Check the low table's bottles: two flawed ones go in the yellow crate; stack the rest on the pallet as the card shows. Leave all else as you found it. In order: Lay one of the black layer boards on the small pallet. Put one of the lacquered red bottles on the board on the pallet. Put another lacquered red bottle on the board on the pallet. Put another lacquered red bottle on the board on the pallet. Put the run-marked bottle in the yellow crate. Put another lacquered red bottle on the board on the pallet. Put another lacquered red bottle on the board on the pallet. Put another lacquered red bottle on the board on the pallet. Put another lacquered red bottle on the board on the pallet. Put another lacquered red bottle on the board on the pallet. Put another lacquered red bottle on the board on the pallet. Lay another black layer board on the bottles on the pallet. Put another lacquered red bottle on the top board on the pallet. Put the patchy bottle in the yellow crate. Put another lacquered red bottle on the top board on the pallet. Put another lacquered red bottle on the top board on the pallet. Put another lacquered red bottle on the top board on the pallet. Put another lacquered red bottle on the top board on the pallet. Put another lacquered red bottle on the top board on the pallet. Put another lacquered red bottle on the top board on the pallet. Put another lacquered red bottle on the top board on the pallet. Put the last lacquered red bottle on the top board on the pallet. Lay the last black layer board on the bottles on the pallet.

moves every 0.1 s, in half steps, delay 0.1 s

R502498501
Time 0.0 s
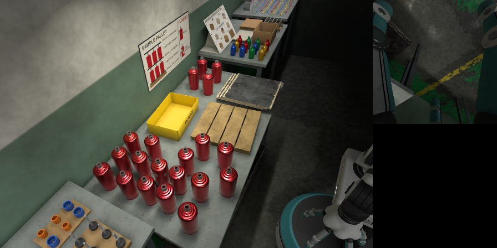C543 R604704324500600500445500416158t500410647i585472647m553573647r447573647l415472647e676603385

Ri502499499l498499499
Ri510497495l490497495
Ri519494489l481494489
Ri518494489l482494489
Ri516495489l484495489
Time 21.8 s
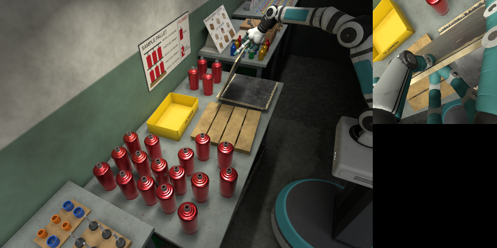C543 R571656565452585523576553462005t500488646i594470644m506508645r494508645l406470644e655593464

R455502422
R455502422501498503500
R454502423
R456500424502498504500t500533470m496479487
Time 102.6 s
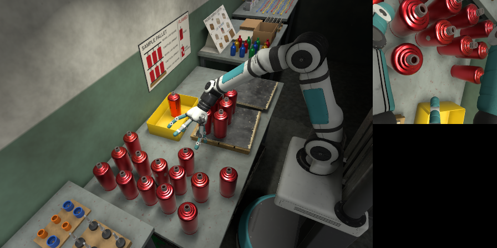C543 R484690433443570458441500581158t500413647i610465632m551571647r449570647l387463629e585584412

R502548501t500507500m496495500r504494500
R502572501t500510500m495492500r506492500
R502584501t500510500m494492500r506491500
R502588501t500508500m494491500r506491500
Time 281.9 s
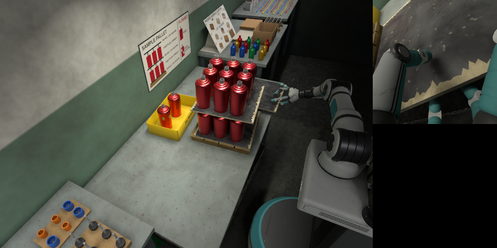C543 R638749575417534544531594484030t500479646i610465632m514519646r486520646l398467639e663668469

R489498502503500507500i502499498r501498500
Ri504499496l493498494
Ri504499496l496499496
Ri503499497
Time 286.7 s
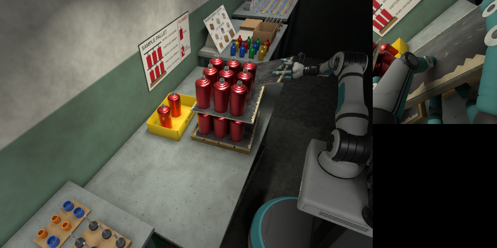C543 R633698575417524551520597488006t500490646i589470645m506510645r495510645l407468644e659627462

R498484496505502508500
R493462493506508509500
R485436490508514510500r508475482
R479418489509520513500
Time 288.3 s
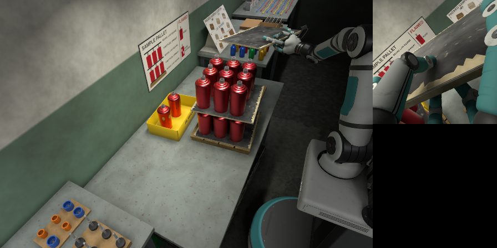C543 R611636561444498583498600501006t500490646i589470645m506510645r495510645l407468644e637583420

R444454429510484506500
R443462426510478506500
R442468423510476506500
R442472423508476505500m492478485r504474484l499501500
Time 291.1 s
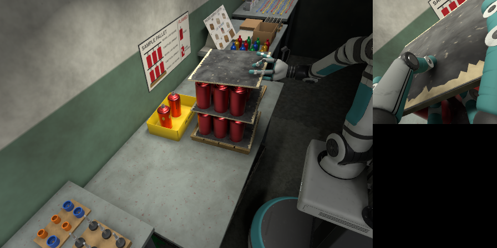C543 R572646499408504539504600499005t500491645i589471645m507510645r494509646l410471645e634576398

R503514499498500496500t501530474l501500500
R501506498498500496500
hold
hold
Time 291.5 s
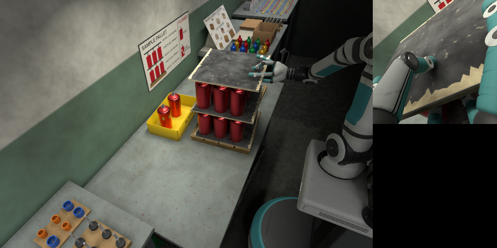C543 R572649499408507539507600498005t500491645i589471645m507510645r494510646l411471645e634576399

R500498500
Rt500516489m496490494r503486493
R503500499498500499500t500499500m500499500r500499500
R503498499499500497500m501500500r499500500
R503498499499500497500m501500500r499500500
R513498494t500500499m501500499r499500499
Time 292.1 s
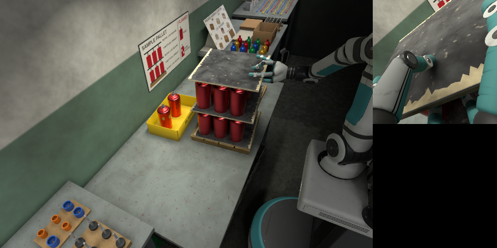C543 R573649499408509539508600497009t500489646i589471645m507511646r493511647l411471645e634576398

R530498486499500497500t500499499i502499499m501500499r499501499l498500499
R543498480t500495499i503499499m503504499r497504499l497499499
R550498477498500499500t500489500i513496493m506508500r494507499l488496494
R552498478497500498500t500491502i516495490m506508501l487496492
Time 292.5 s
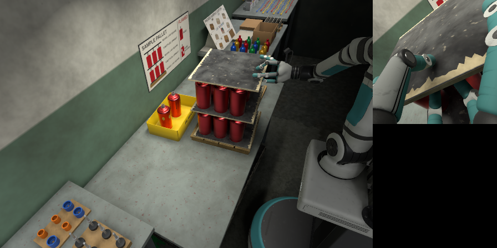C543 R579649496409510539510599497015t500486645i592471644m509513645r491513646l408470644e635576394

R549498479i515495490m504504502r497504501l487496491
R546498480499500497500t500498501i511496492m501500501l490497492
R542498482i508497494r500500501l490497492
R532498487
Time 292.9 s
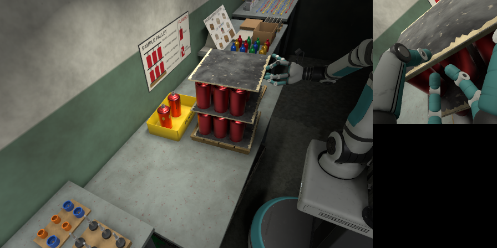C543 R590648491409512539511599496029t500478647i609465632m514519647r487519647l393466634e635576389

Ri502499498l495498496
hold
hold
R500500500
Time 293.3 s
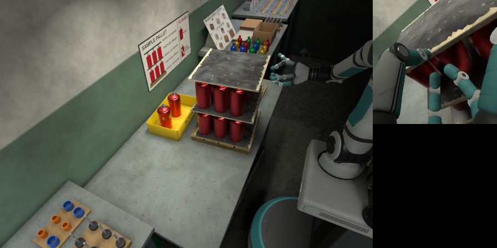C543 R593648490409512539512599496028t500478646i611464630m513518646r487518647l387463629e635576389

R500500500
R499502502
hold
hold
R502500501
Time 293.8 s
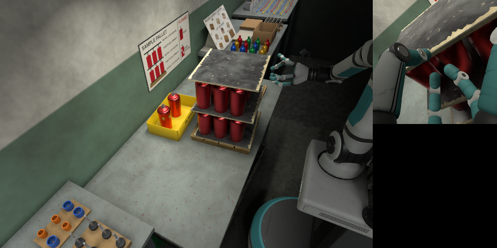C543 R593649490409512539512599496028t500478646i611464630m513518646r487518647l387463629e635576390

hold
R503500499499500497500t500498500m501502500r499502500
R510498495496500495500t500494500m503504500r497504500
R518498490495500492500t500491500m505507500r495507500
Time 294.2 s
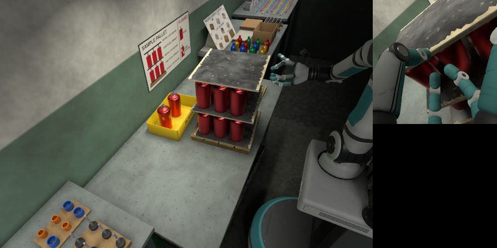C543 R594649490409515539514599494034t500474646i611464630m515520646r486520647l387463629e635575389

R522498488495500492500t500489500m506509500r493509500
R523498486497500493500t500489500m507510500r493510500
R525498487497500493500t500489500m507510500r492510500
R524498489497500493500t500489500m507510500r493510500
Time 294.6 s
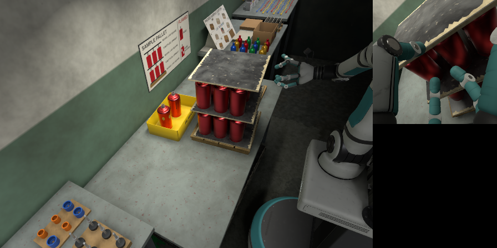C543 R599649487410520539518598492058t500462646i611464630m522530646r479530647l387463629e634575384

R522498488497498493500t500489500m507510500r493510500
R522498488497498493500t500489500m507510500r493510500
R524498489497500493500t500489500m507510500r493510500
R524498489497500493500t500489500m507510500r493510500
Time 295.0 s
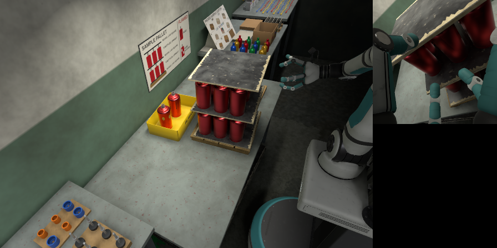C543 R604648485411525538523597490086t500449647i611464630m530541646r470541647l387463629e633575381

R522498488499500494500t500488500m507510500r493510500
R524498489499500494500t500488500m507510500r493510500
R523498491497500493500t500488500m507510500r493509500
R520498491497500493500t500489500m507510500r493509500
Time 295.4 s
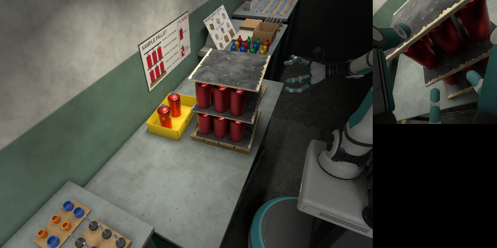C543 R609648482412530538527595488114t500434647i611464630m538553647r462553647l387463629e632576379

R512498493t500489500m507509500r493509500
Rt500489500m507509500r493510500
Rt500488500m507509500r493510500
R499500502t500489500m507510500r493510500
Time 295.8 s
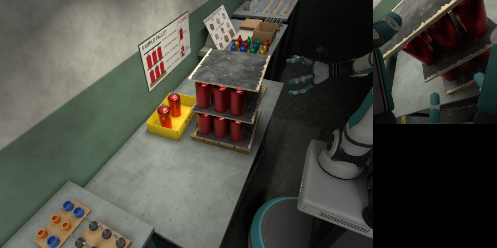C543 R611648481413531537529595488143t500420647i611464630m546564647r454564647l387463629e631576378

Rt500493501m507509500r493509500
Rt500494500
Rr498502500
hold
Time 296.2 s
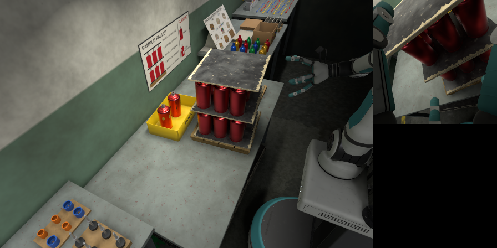C543 R611648481413531537529595488158t500411647i611464630m553573647r447573647l387463629e631576378

hold
hold
hold
hold
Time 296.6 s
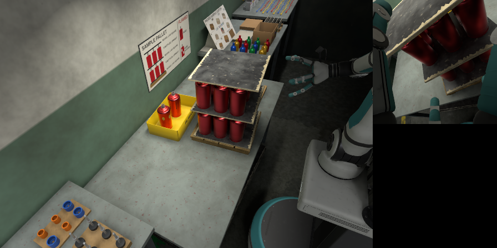C543 R611648481413531537529595488158t500410647i611464630m553573647r447573647l387463629e631576378

hold
hold
hold
hold
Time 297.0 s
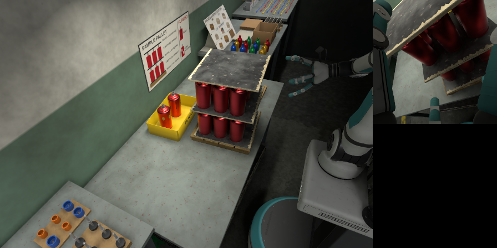C543 R611648481413531537529595488158t500410647i611464630m553573647r447573647l387463629e631576378

done
